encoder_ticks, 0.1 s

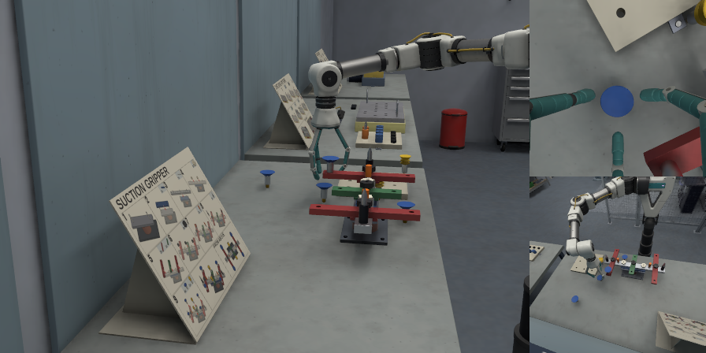R joints 84 51 -94 72 -91 81 82, 601 -322 91, -1 0 -100, -50 87 1, 64, tips 0 -39 200, 33 19 200, -33 19 199. Torso joints 441. Base. Camera 455 1519 603, 17 -95 -27, -98 -18 0
3000,2624,981,2871,1008,2967,2984,64,0,-39,200,33,19,200,-33,19,199,441,0,0,2048

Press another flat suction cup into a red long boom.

2983,2622,979,2867,1001,2944,2984,64,0,-39,200,33,19,200,-33,19,199,447,0,0,2048
